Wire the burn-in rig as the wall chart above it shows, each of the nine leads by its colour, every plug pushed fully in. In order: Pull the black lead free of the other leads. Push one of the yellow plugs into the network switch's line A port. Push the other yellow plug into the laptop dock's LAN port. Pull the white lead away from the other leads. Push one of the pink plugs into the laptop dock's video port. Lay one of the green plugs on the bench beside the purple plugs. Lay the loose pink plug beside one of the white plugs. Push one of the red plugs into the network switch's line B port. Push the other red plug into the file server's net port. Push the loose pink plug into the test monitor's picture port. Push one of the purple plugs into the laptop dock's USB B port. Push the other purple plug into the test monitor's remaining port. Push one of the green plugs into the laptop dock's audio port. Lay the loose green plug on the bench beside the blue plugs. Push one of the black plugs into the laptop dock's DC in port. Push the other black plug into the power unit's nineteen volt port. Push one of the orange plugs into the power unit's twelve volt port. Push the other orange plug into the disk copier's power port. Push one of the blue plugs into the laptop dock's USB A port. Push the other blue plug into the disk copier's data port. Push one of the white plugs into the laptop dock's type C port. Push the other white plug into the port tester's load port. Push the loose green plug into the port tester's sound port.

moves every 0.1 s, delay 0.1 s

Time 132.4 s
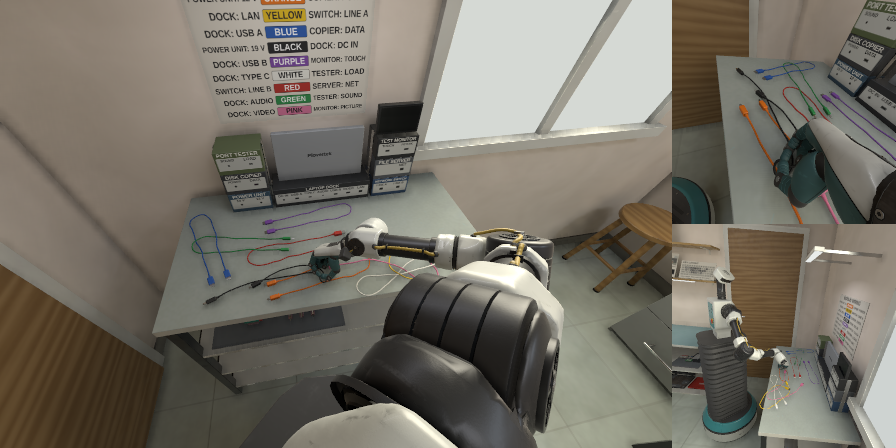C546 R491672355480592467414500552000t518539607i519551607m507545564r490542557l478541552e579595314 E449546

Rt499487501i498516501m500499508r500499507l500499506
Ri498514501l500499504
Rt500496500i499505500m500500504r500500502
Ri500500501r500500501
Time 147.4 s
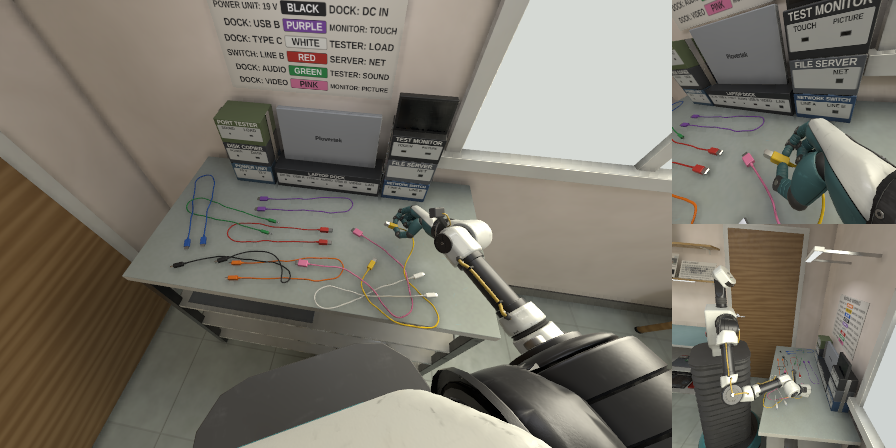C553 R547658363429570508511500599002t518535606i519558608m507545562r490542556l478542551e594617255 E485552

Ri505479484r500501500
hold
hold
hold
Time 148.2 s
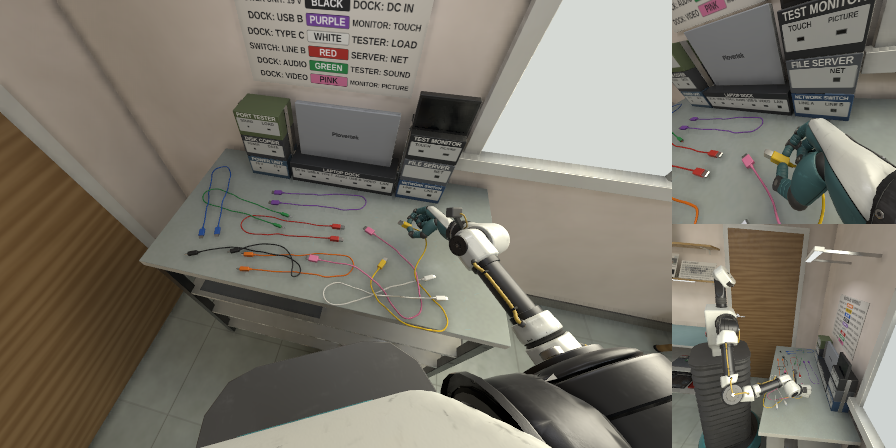C553 R553657361428568511517502598002t518534606i518558608m507545562r490543556l478542551e596616252 E487552

R509489507485510513500
R510488508483511514500
R511488508483512515500
R511487509483513515500
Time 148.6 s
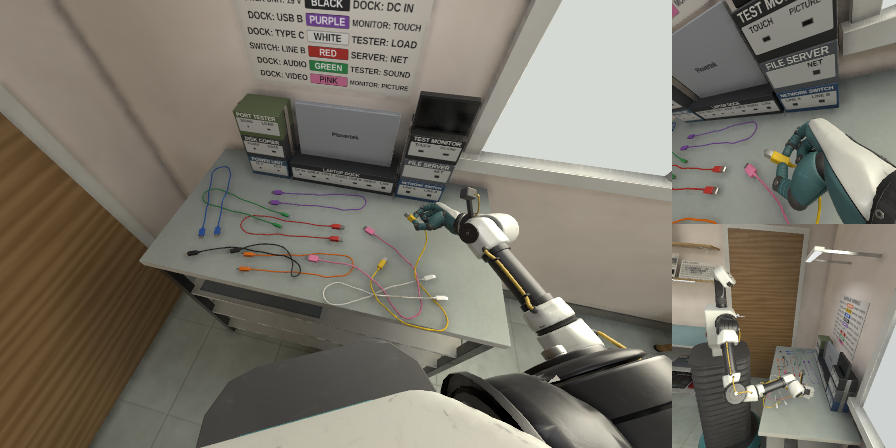C553 R557653364417555508528528592002t518534606i518558608m507545562r490543556l478542551e599612256 E487552

R511488508483512515500
R511487508483512515500
R511488508482513515500
R511488509483513515500
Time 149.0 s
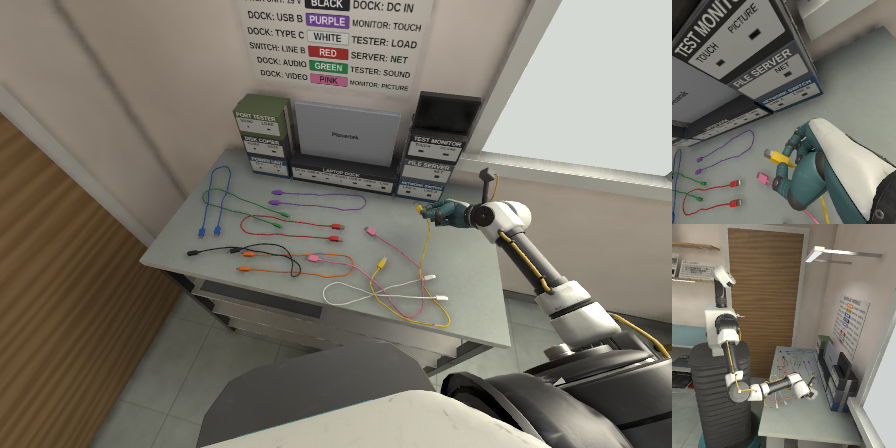C553 R562648368408538513534557575002t518534606i518558608m507545562r490543556l478542551e603607261 E487552

R511489509483513515500
R510489509483513514500
R510490510483513514500
R511491512484513515500
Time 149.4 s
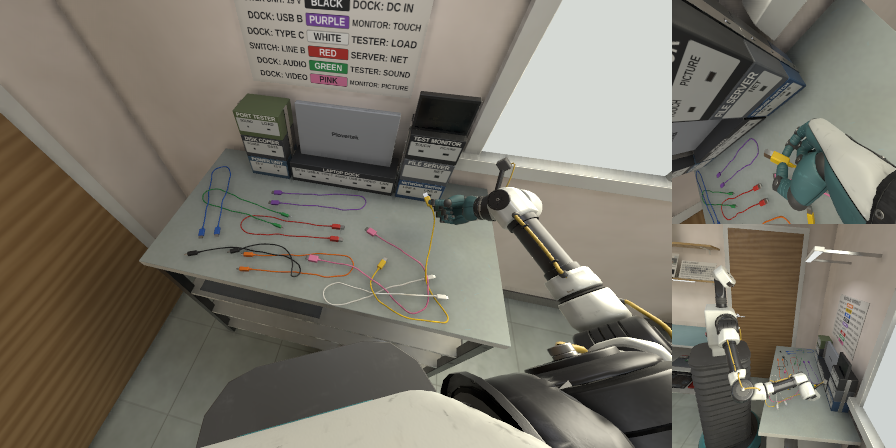C553 R566643372405522524531580551002t518534606i518558608m507545562r490543556l478542551e604604266 E487552

R511493513484513515500
R510496515484513515500
R509499518485514515500t501519488
R509502521486514514500
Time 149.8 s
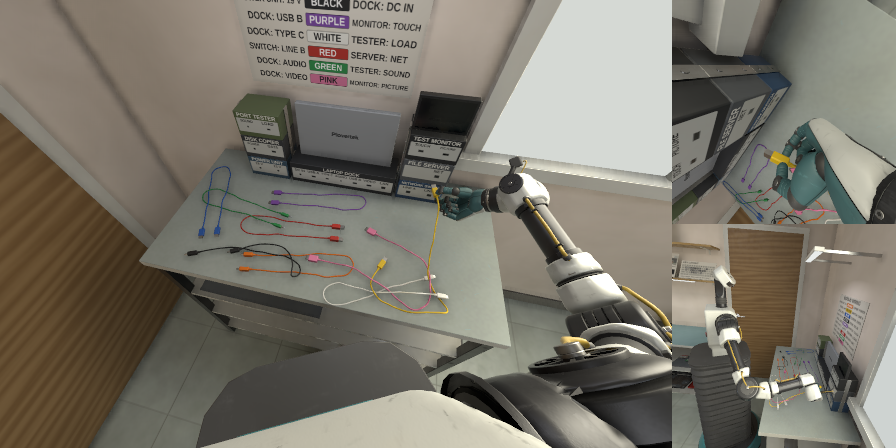C553 R572640379408508539519595525002t518534606i518558608m507545562r490543556l478542551e602603272 E487552

R508505520488512511500
R506507518490510509500
R503507513493508506500
R501505507495506504500
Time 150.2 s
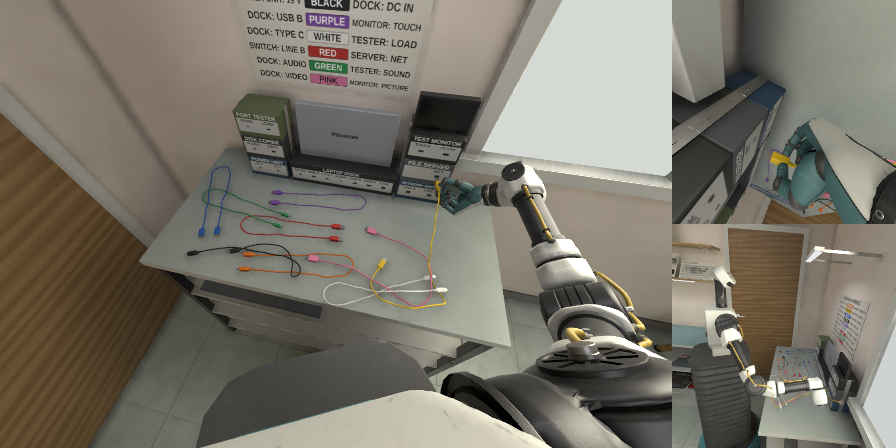C553 R576642388416501554504600505002t518534606i518558608m507545562r490543556l478542551e596605281 E487552

R500501502
hold
hold
R499498499
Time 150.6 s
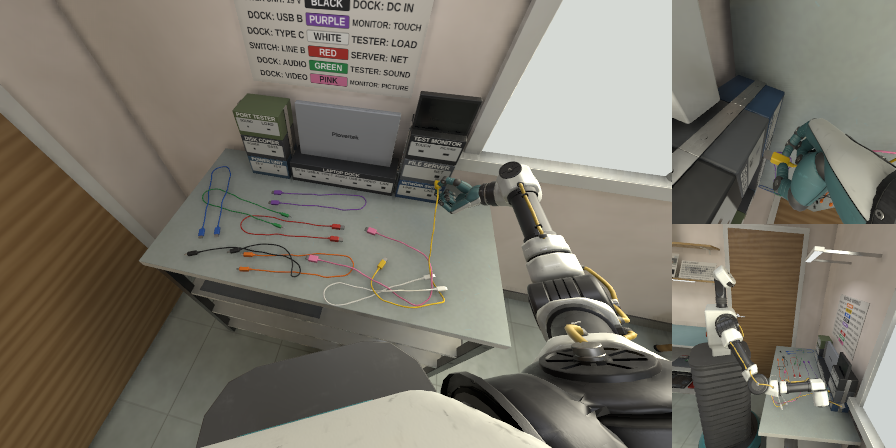C553 R576644390419500558500600500002t518534606i518558608m507545562r490543556l478542551e593605283 E487552

hold
hold
hold
hold
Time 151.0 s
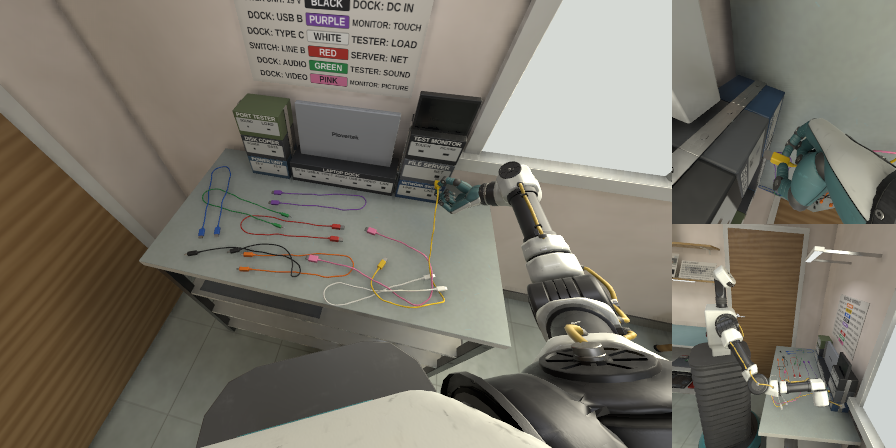C553 R576644390419500558500600500002t518534606i518558608m507545562r490543556l478542551e593605283 E487552

hold
hold
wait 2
R499499502500503499500
R499499504500506498500
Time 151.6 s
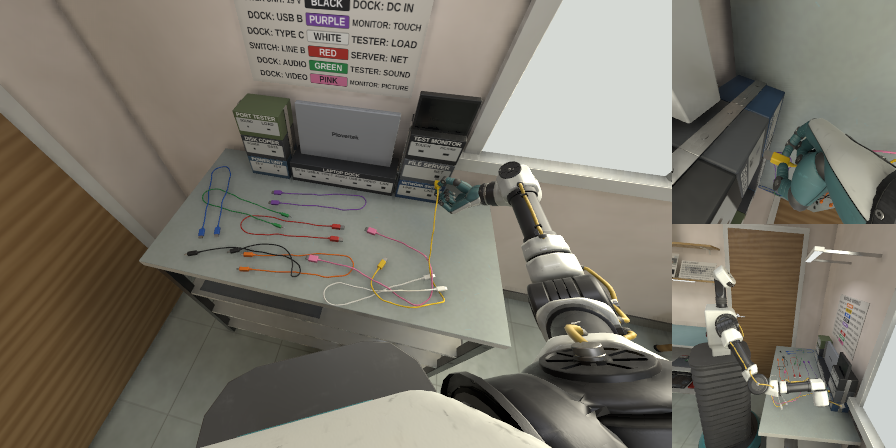C553 R576644390419500558500600500002t517534606i518558608m507545562r490543556l478542551e593605283 E487552

R499498504
R499497504
R500498504
R500498504
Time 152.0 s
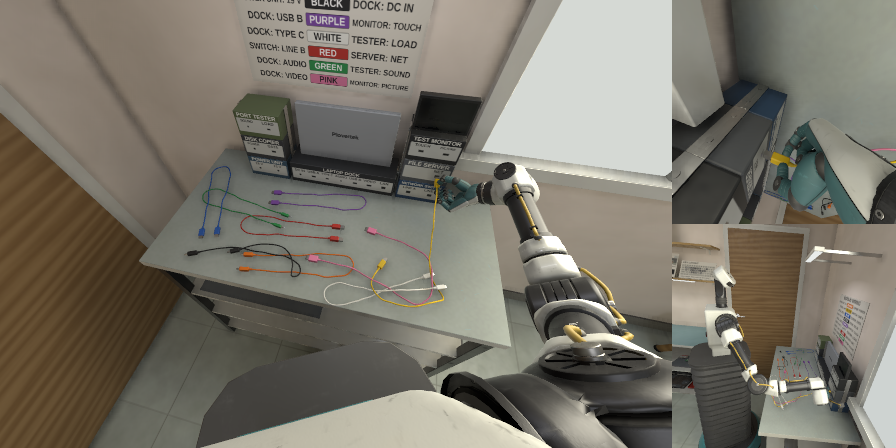C553 R577644393422502562502600500002t517534606i518558608m507545562r490543556l478542551e592606283 E487552

R500499502
hold
hold
hold
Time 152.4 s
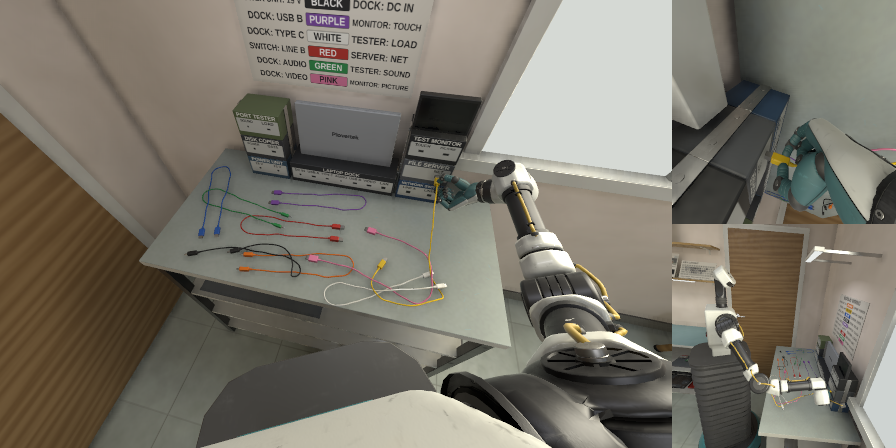C553 R577645394422501562502600500002t517534606i518558608m507545562r490543556l478542551e591606285 E487552

R500498502
R500498505
R501497507
R501496508
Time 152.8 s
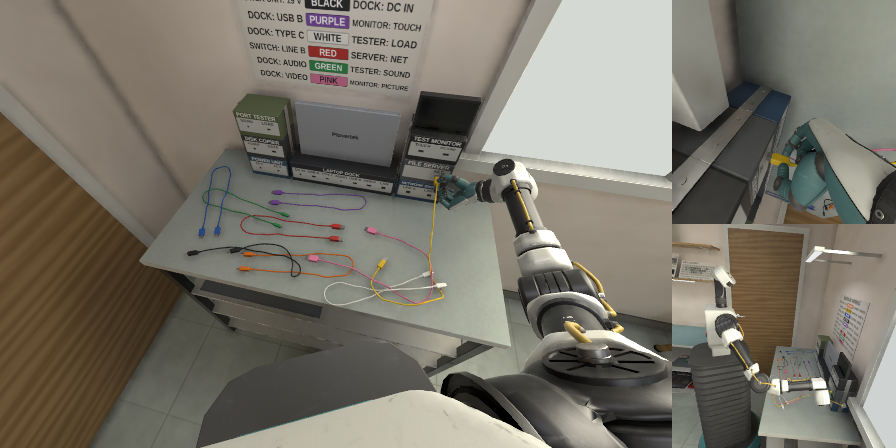C553 R577645395422502562502600500002t517535606i518558608m507545562r490543556l478542551e591605286 E487552

R501495509
R501495511
R501495512
R501495512t507519490
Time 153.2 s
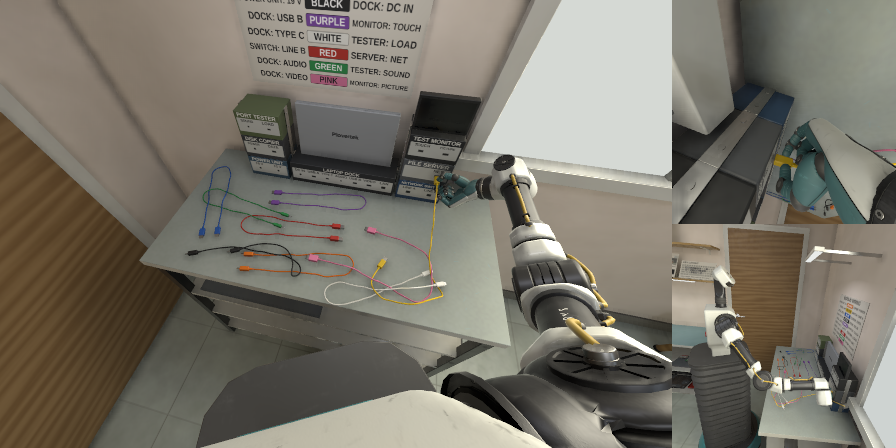C553 R578645398422502562502600499002t513535606i518558608m507545562r490543556l478542551e588604291 E487552

R500495510
Rt507520488i505479486
hold
hold
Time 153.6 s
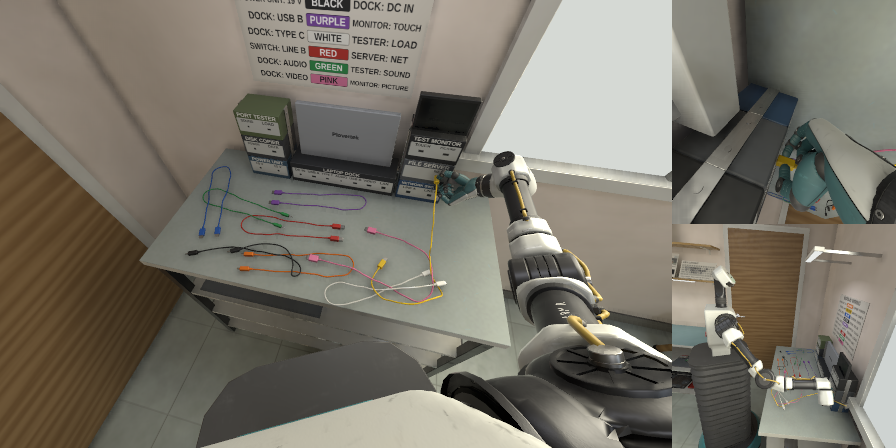C553 R578645399422502562502600499002t514534606i518558608m507545562r490543556l478542551e587603293 E487552

R499497502t503511494i502489494
R498498498t499500500i500499500
R498498498500500500500t500498500i500502500
R497498497t500495500i500504500
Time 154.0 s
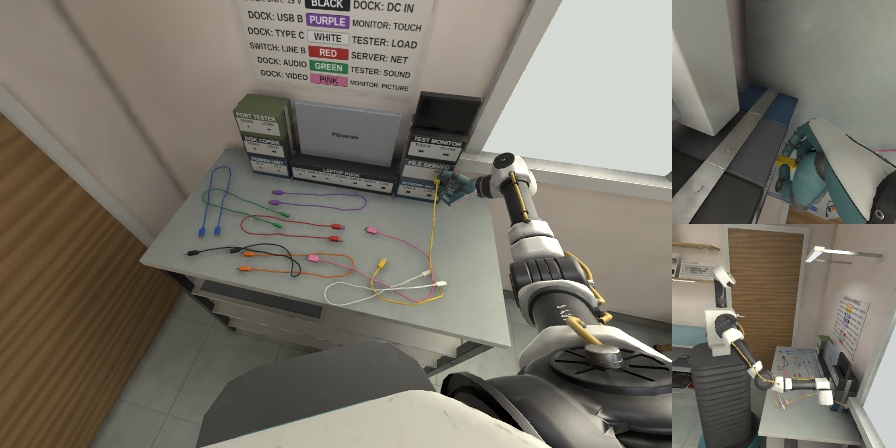C553 R578645398422502562502600500003t514534606i518558609m507545562r490543556l478542551e588603291 E487552

R498498497t500495501i499505500
R500498497t500496500
R504498495t502500500i500503500m500499505r500498503l500499504
R508498493i500501499m500498507r500499503l500499503
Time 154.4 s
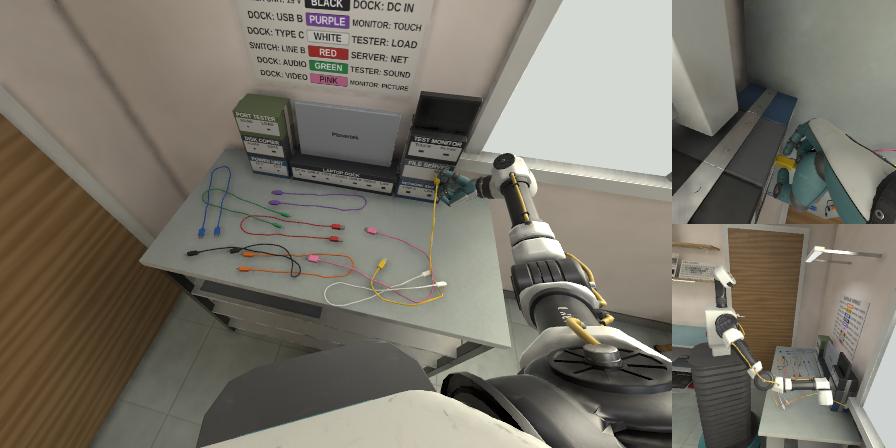C553 R578645398422502562502600499011t514528607i518563609m507545563r490543556l478542551e588604290 E487552

R511498490t503501500m500499508r500498506l501498505
R512496487500499499500t502498500i500503500m500500506r500500504l500500503
R506490482498497495500m500500504r500500504l500501503
R497485477496495490500t500498500r500500502l500500502
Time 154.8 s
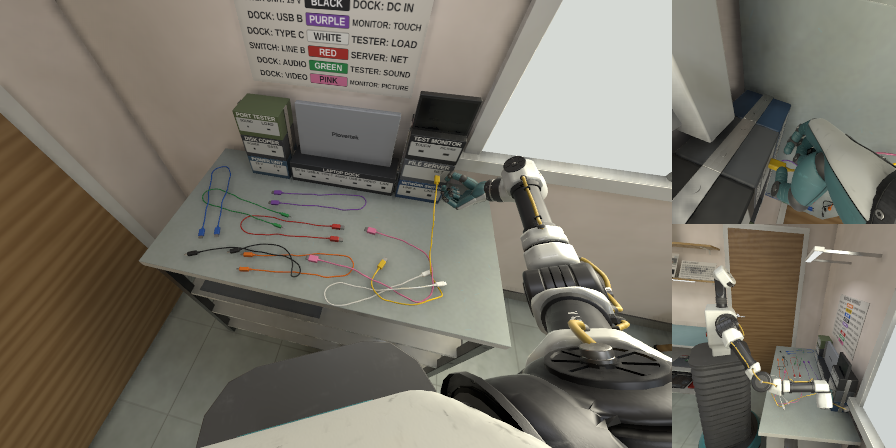C553 R583644394421503562503600499011t517528607i518566608m507543572r490541562l478540556e592603287 E487552

R491482470494494484500m500500502r500500502
R488481466492494479500r500500502
R487482468492495476500l501500501
R487483474493496473500r500499501
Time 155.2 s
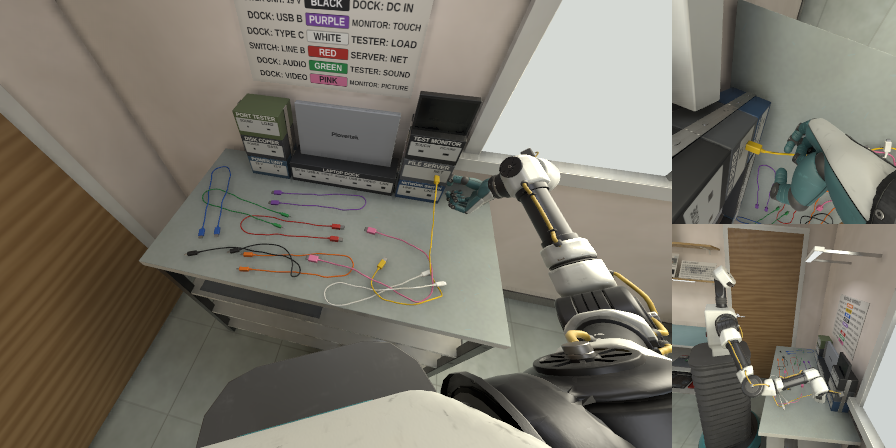C553 R579638381421529554529595490013t517527607i518567608m507543574r490541565l478540558e601602276 E487552

R489486483495497471500r500499501
R490488491497499470500l500499501
R491489497498501471500
R492491501499502472500
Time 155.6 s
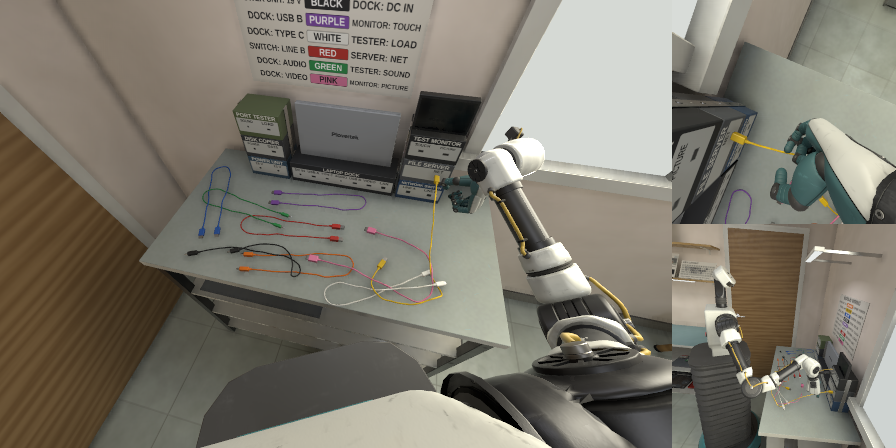C553 R576634374439563549565574486013t517527607i518567608m507543574r490540566l479539559e596607276 E487552

R493493505499503472500
R494495508499504473500
R495497514499504473500
R497501523499504472500
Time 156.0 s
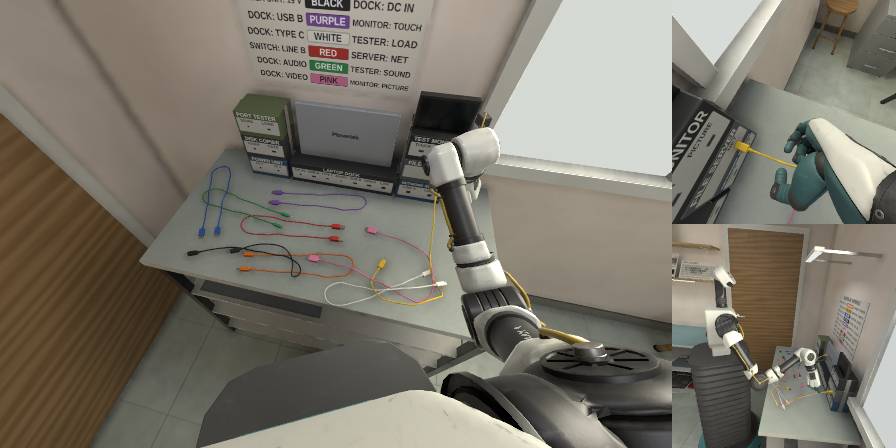C553 R576633377470581550588544482013t517527607i518567608m507543574r490540566l478539560e571619284 E487552

R499505530498503473500
R500509533498502476500
R501511529499501481500
R500511521500500486500
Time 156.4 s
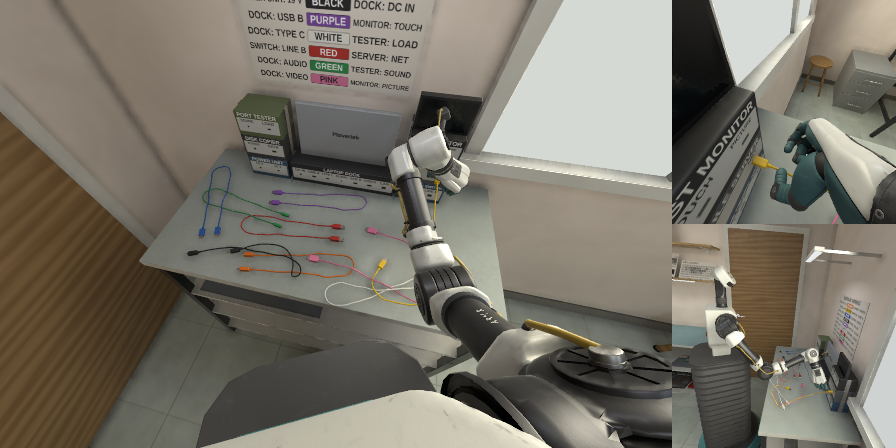C553 R579636389502587549597510477013t517527607i518567608m507543574r490540566l478539560e551617294 E487552

R500507513500500492500
R499503505500500496500
hold
R498499499
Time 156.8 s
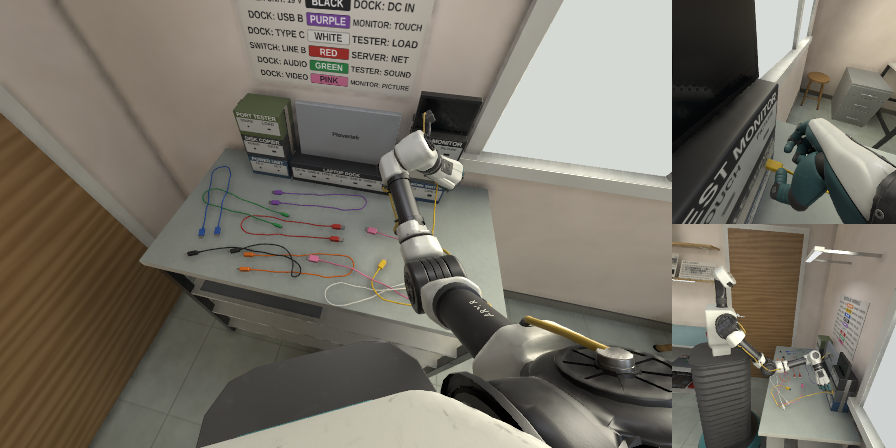C553 R579639394512587548597500477013t517527607i518567608m507543574r490540566l478539560e546614298 E487552

hold
R499500500
R500504502
R500507504
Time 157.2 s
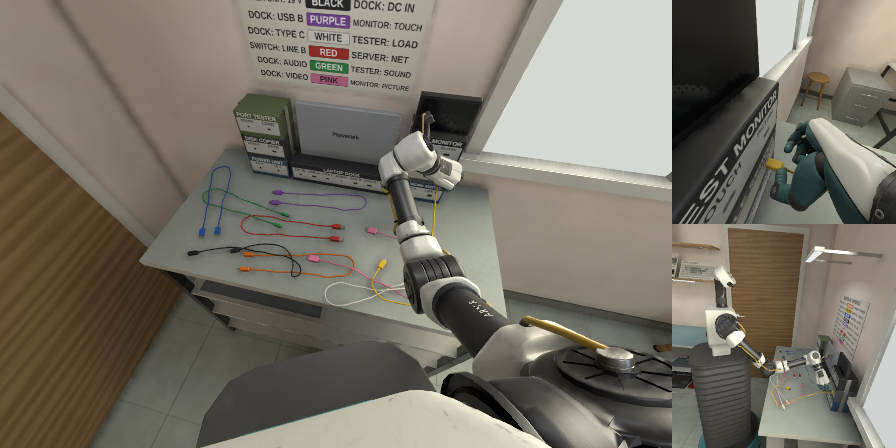C553 R579640394512587549597500477013t517527607i518567608m507543574r490540566l478539560e546614298 E487552

R500508505
R500508505
R501508505
R501506504
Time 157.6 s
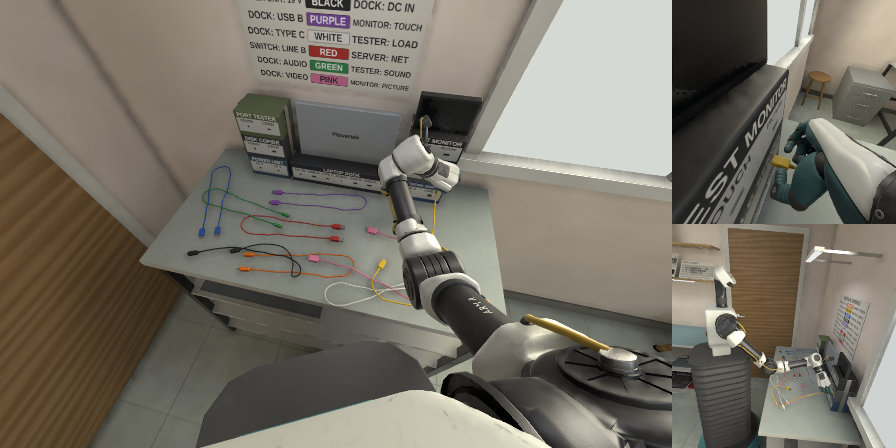C553 R580644397512587548597500477013t517527607i518567608m507543574r490540566l478539560e545613299 E487552

R500502501
hold
R499498499t501504500i500496500
Rt500505500i500494500
